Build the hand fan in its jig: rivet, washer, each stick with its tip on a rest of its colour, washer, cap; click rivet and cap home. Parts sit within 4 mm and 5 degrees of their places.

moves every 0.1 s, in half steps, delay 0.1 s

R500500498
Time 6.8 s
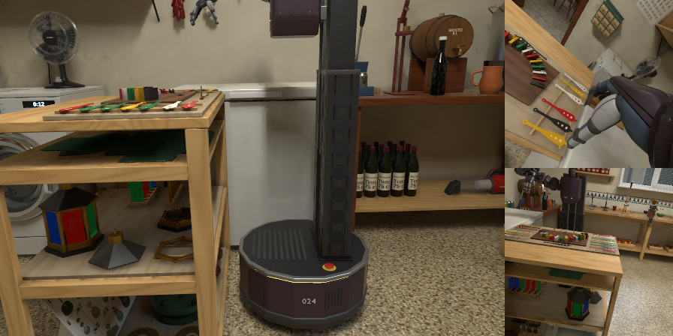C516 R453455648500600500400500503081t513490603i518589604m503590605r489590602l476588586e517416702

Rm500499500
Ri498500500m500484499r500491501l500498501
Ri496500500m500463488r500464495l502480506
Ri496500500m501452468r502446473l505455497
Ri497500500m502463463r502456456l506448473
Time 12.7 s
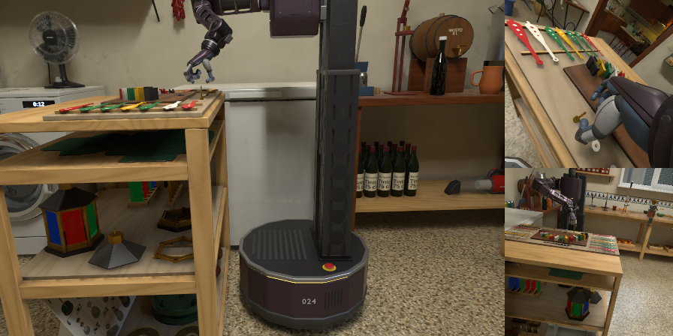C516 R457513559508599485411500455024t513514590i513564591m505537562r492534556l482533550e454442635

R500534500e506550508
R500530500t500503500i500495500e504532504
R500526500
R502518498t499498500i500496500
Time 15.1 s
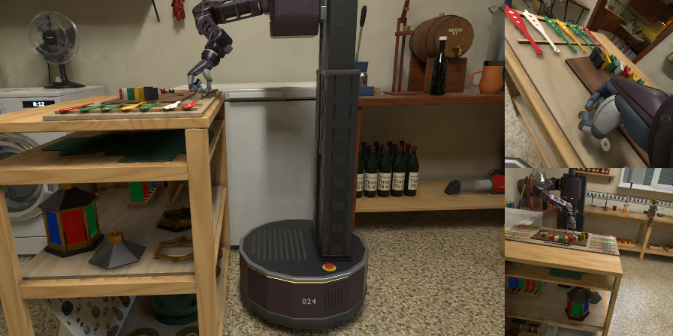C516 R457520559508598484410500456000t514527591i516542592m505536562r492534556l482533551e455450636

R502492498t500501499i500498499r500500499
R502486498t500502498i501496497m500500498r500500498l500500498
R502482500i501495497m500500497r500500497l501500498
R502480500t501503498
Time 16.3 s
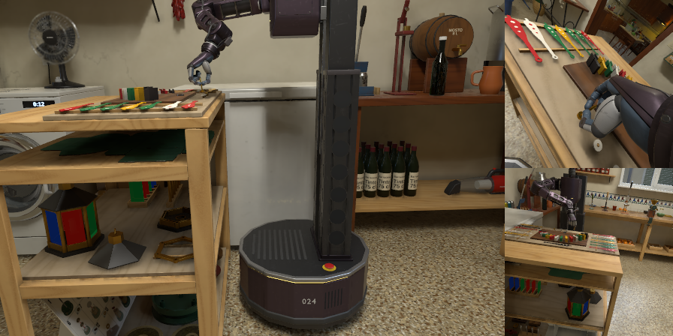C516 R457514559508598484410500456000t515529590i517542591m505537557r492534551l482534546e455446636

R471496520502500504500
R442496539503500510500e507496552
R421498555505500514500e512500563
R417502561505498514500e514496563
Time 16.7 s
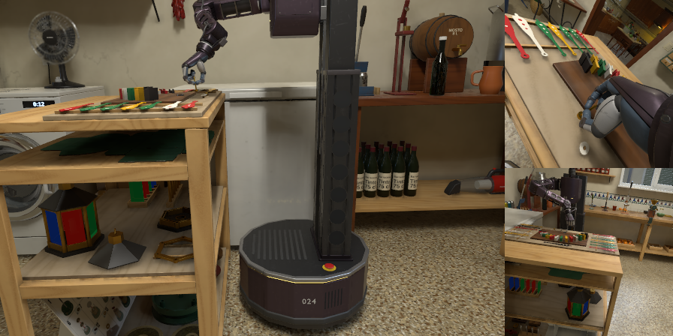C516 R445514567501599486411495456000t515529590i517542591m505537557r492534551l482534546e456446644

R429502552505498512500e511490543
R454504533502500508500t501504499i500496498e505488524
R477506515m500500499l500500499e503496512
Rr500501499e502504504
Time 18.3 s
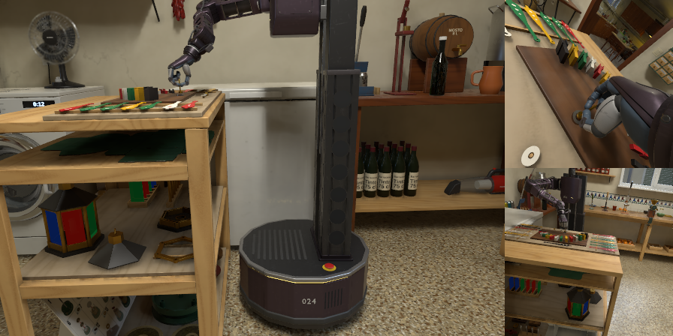C516 R436516573496599489411492455000t515529591i517542592m505537556r492534551l482534546e457445650

R502504498
hold
R502504498
R502504500
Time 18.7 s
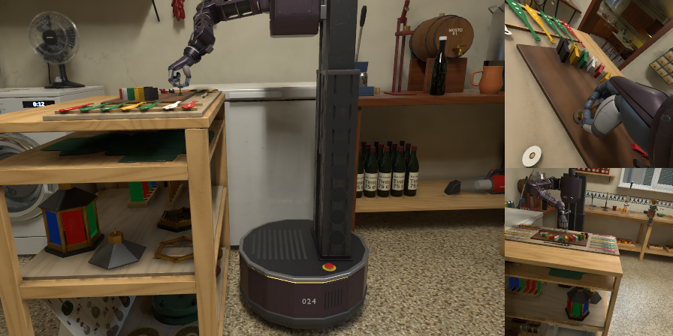C516 R436516573496599489411492455000t515529591i517542592m505537556r492534551l482534546e457446650

hold
Rt501503499
hold
Ri500496498
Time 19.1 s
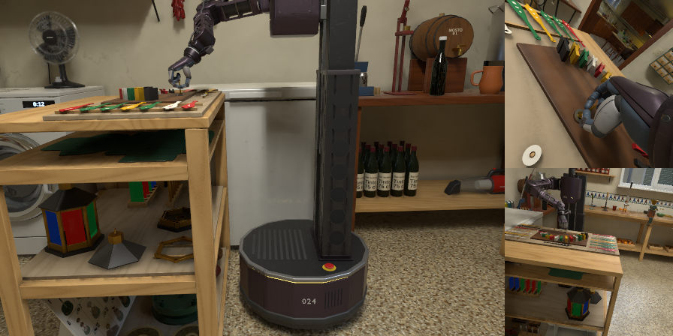C516 R436517573496599489411492455000t515529591i517542592m505537556r492534551l482534546e457446650

Rr500500499
Rt501504498l500500499
hold
Rt501503499i501497498
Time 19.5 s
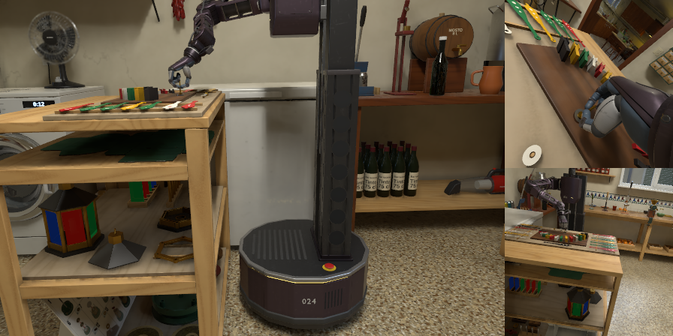C516 R436517573496599489411492455000t515529591i516542592m506537556r492534550l482534545e457446650

hold
R502504498l500500501
R502512498r500500501
R502520498
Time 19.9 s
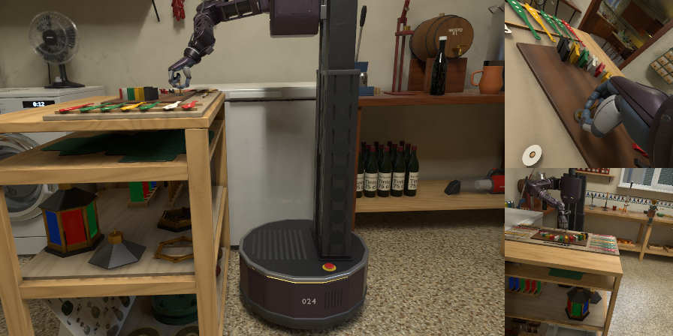C516 R437518573496599489411492455000t516530591i517541591m505537556r492534550l482534546e458447650

R502526498
R500524498500500500500t499503499i500498499
R500520500i500498499
R500516500t499503499
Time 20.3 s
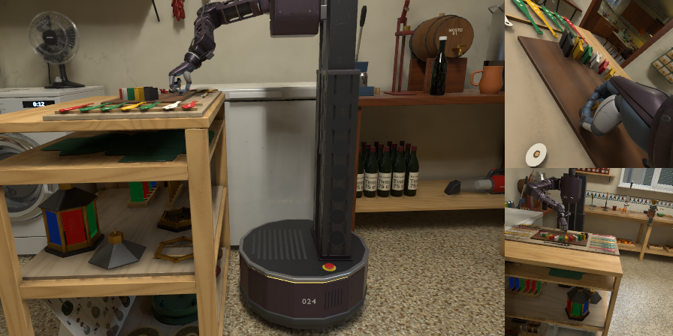C516 R437521573496599488411492455000t516531590i517540590m505537556r492534551l482534546e458450650

R498518500t499503499i500497498r500500499l500500499
R498522500r500501499e500510496
R498526500t500504500i501496499m500500499r500501498e500512496
R498528500t499504500m500500498l500501499
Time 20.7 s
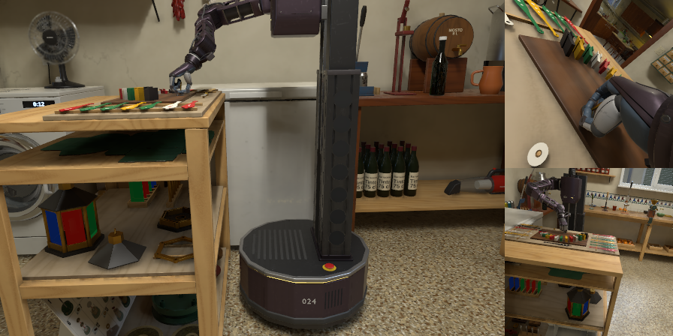C516 R437522573496599488411491455000t516531588i517540589m506537556r492535550l482534545e458450649

hold
hold
Rr499500499
hold
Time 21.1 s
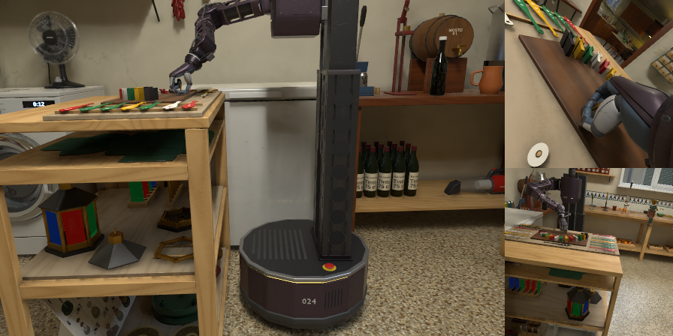C516 R437522573496599488411491455000t516531588i517540589m506537555r491535548l482535544e458450649

Rl501500499
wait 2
R498530502t500511497i502491495m500500501r500500501l500500501
R498534502t502519490i504484488
Rt504526483i506479480m500500499
Rr500501499l500500499
Rr500501498
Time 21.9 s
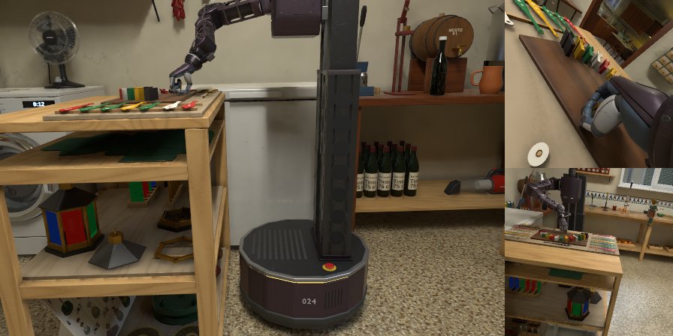C516 R437522573496599488411491455000t516532588i517540589m506537554r491536548l481535544e458451649

Rm500500499
Rl500500499
Ri506478480
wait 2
R496536500
R496540500
Rm500501499
hold
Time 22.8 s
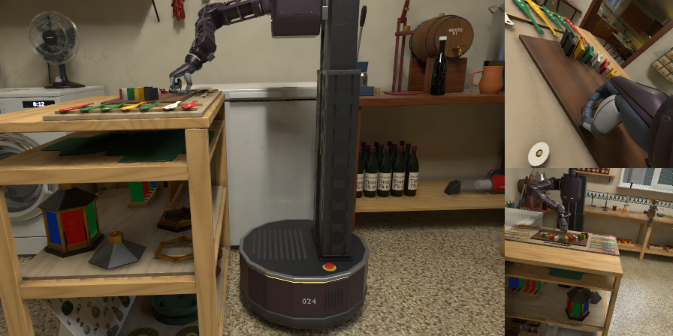C516 R437522573495599488411490455000t516532588i517540589m506538553r491536547l481535543e458451649

hold
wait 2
R496528502t503522486i505480484r500500499
R498518502t502519490i504483488l500501499
R498506502t501514494i503487492m500500499r500501499
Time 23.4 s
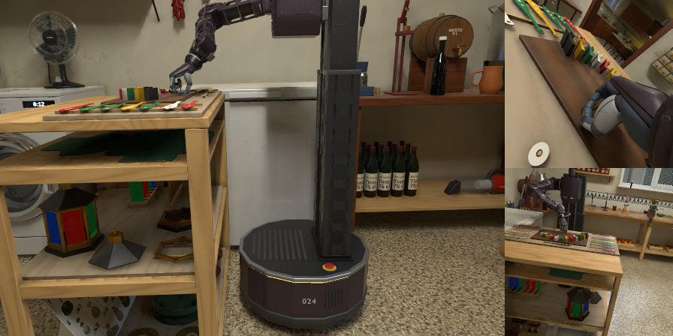C516 R437522573496599488411491455000t516532588i517540589m506538552r491536547l481535543e458451649

R498496502t500511496i502490494
R498492500t500509497i502492496l501500500
R498492500t500507497i502493496
Rt500507497i501494496m500500501
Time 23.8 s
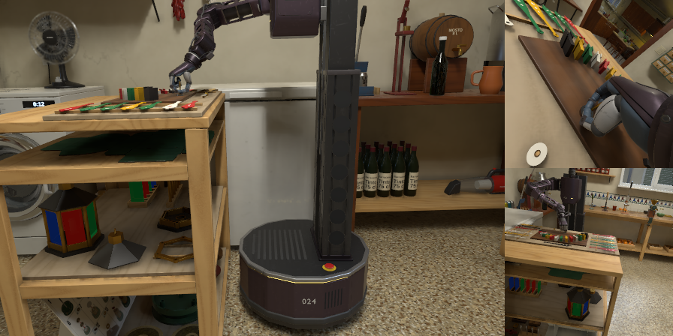C516 R437521573497599489411492455000t516532590i517539591m506538552r491537546l481536542e458450650

R500496500t500507497
Rt500506497r500499500
Ri501495496
Rt500505498
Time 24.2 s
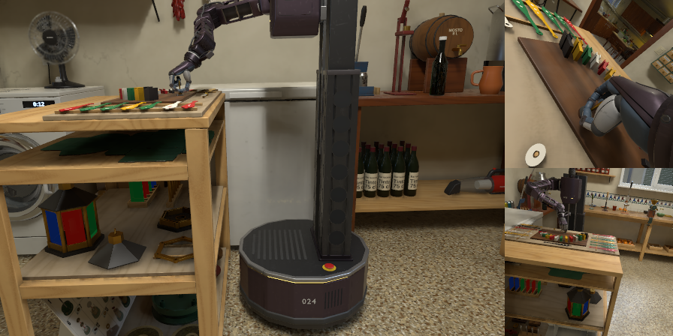C516 R437520573497599488411492455000t516532590i517539591m506538553r491536546l482535542e458449650

Ri501495497
Rm500499500r500500501l500500501
hold
hold
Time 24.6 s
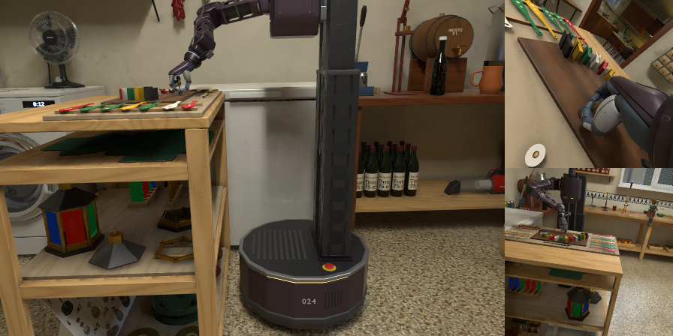C516 R437520573497599488411492455000t516531590i516539591m506538553r492536547l481535543e458449650

R500502500m500500501e498492496
R500504500l501499500e500498500
R500504500e500500498
R500506500
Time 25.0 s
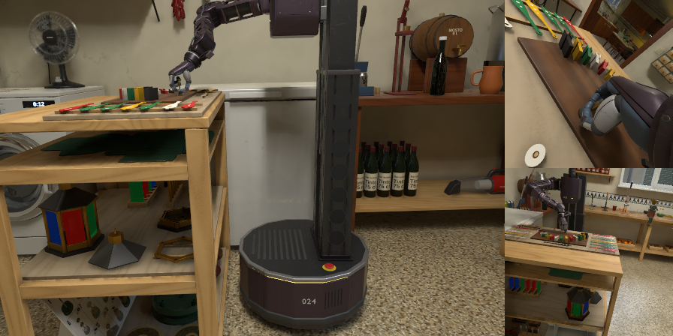C516 R437521573497599488411492455000t516531591i516539591m506538553r492536547l482535543e458449650

hold
hold
Rt499505498
hold
hold
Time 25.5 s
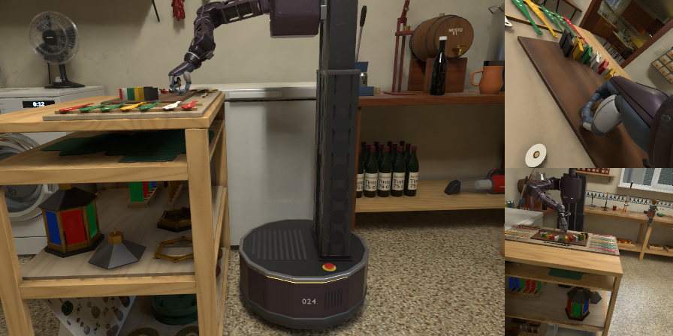C516 R437521573496599488411492455000t516532591i516539591m506538553r492536547l482534543e458449650

Rt500504498i501497497m500500501r500500501l500500501
Rt499500499i500504499m500498503r500499504l501499503
Rt499496500i499511501m500497505r500497504l501499505
Rt499494500i498513501m500499505r500499504l500499504
Rt498494500i498511501m500500505
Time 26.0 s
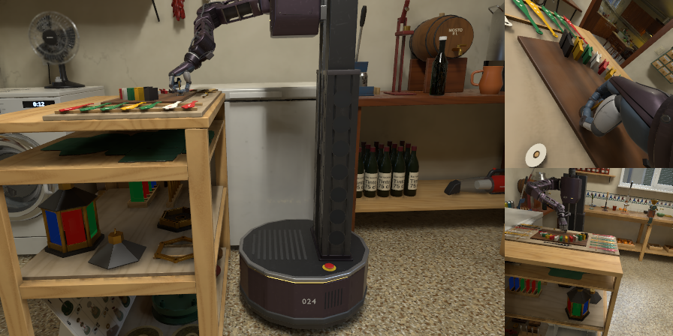C516 R436521573496599488411492455000t516530590i516546591m506535557r492534551l482533547e458449650

Rt498495500i499505500m500501505r500500502l500500501
Rt499497501r500500502l500500501
Rt499498501l500500501
Rt500498501r500500502l500500501
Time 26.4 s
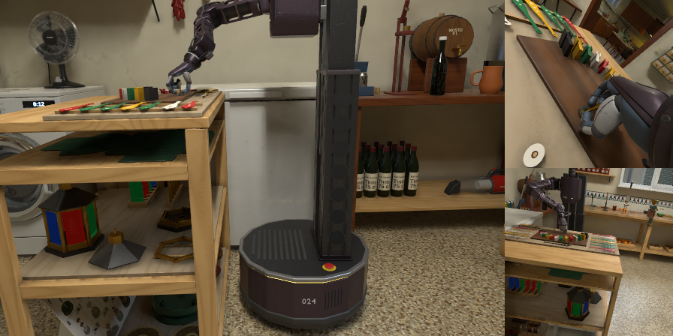C516 R436521573497599488411492455007t514525590i515553592m506536562r492534554l482533549e458449650

hold
R502500498t500499501
R502496498l501500501
R502494498
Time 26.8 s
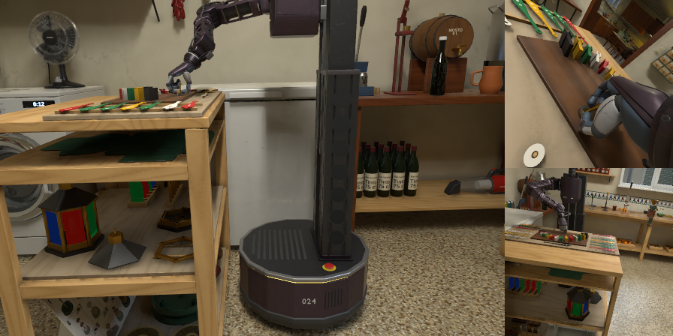C516 R436521573497599488411492455007t514525590i515553592m506536563r492534555l482533549e458449650

R502492500
R502492500t501501500
R502492498
hold
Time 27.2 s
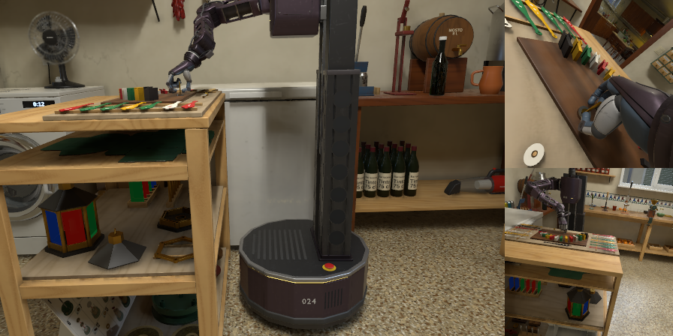C516 R436520573497599488411492455007t514525591i515553592m506536563r492534555l482533550e458448650

hold
hold
Rt500504500i501495500
hold
Ri501495500
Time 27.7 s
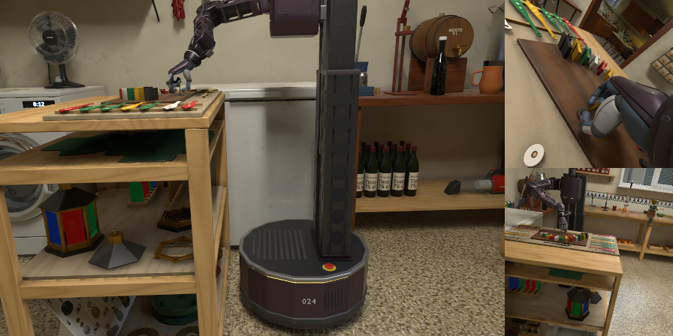C516 R436519573497599488411492455003t515528591i515550592m506536563r492534555l482533550e458448650

Rt500503500i500495500
Ri500495500
Rt500503500i501495500
Rt500501499i500498499
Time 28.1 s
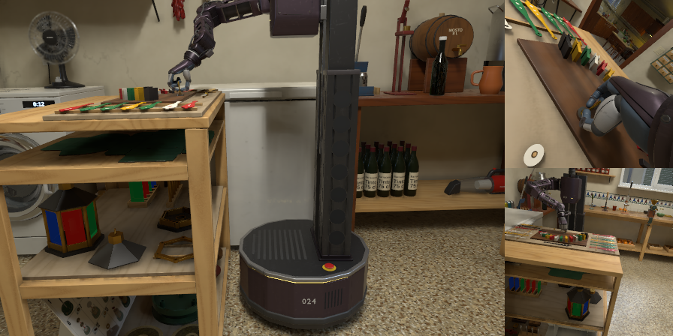C516 R437519573497599488411492455000t515530591i516545592m506536563r492534555l482533550e458448650

Rt501511493i502491493m500500498r500500498l500500499
Rt503519486i504484486m500500497l500500498
R500498498t504523482i505481483r500500497
R500498498t504525480i505480481m500500497l500500498
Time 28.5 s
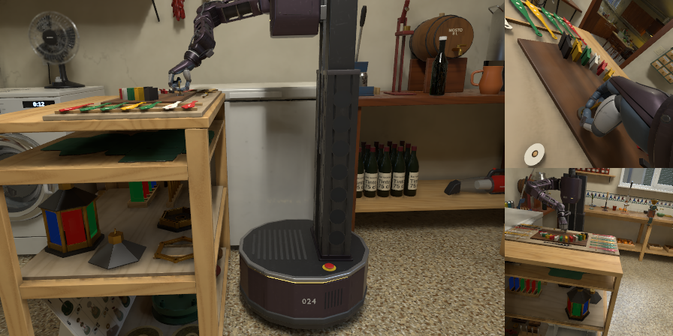C516 R437519573497599488411492455000t515531591i516544591m506536561r492534554l482533549e458448650

Rt505525479i506479480m500500497r500500498l501500498
Rt505527478i506477479r500500498
Rt506525480i505479479m500500497r500500498l500500498
Ri506478479r500500498l500500498
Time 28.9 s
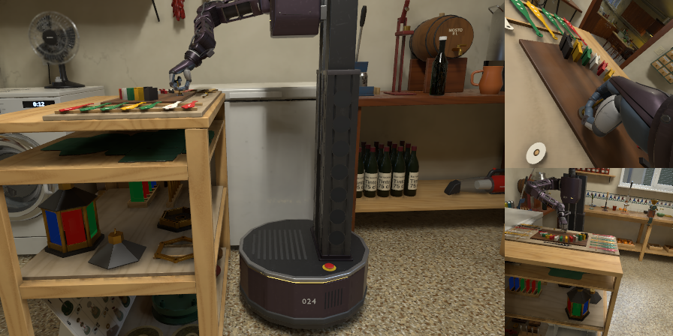C516 R437519573497599488411492455000t513534589i517541590m506537558r492534551l483533547e458448650

Rt507526479i506478478m500500497r500500498
Rt507526478i506478476r500500498l500500498
R498506498t507527477m500500498r500501498
R498510498i506478475m500500498l500501499
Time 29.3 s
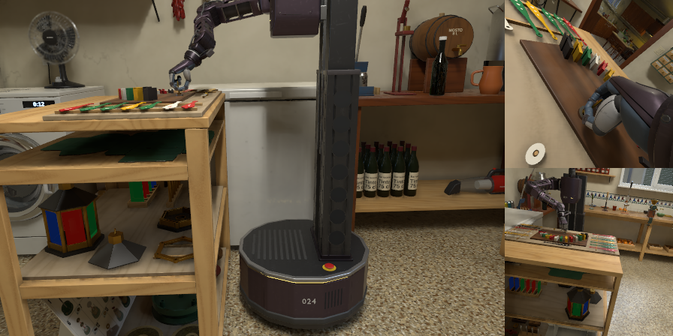C516 R437519573497599488411492455000t513535590i517540591m506537555r492534549l482533544e458448650

R498514498m500501498l500501499
R496516500r499501499
R496518498l500501499
R496518498
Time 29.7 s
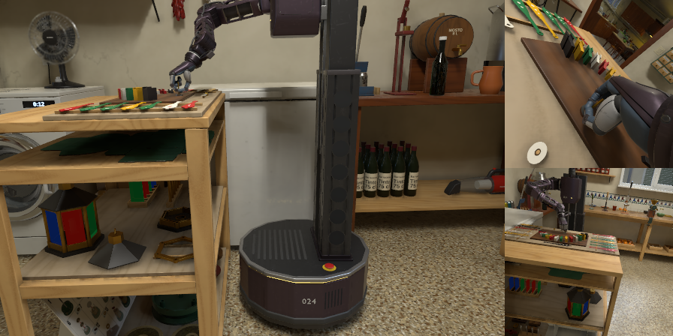C516 R437521573496599488411491455000t513535590i517540591m506538553r492535548l482534543e458450650

Rr500501499
hold
hold
hold
hold
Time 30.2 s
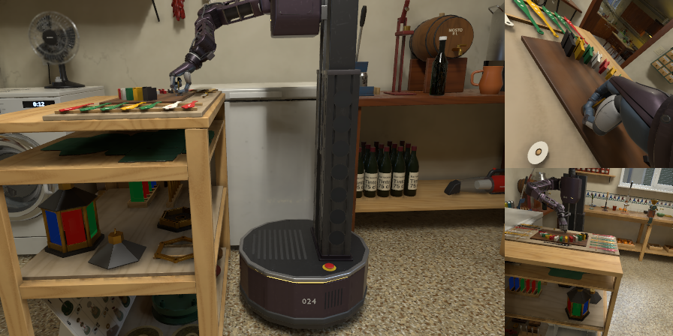C516 R437521573496599488411491455000t513535590i517540591m506538553r492536547l482535543e458450650

R496508500t507524481i506480479r500500501l500500501
R496504500t504510494i502495492m500498503r500499503l501499503
R496500500t501488501i498517500m500500505r500498507l501498506
R496498500t501479500i497525500m500499506r500499505l500499504
R496496498t501478501m499500505
R498496498t500483502i498516501m499500506r500500502l500500501
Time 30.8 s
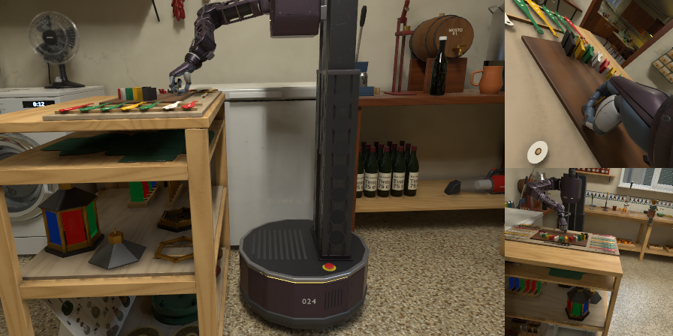C516 R436521573496599488411492455010t513524590i515556591m506537558r492534553l482533548e458450650

R502496498t500494500l500500501
R504494498r500500502
R502490498l500500501
R502484498r500500501e498486502
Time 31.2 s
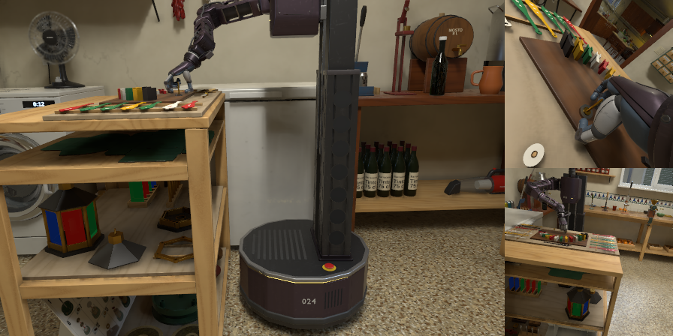C516 R436520573496599488411492455025t514514590i513565591m505537563r492534555l482533549e458449650

R502474498e496474498
R502464498l501500501
R502458498
R502456500
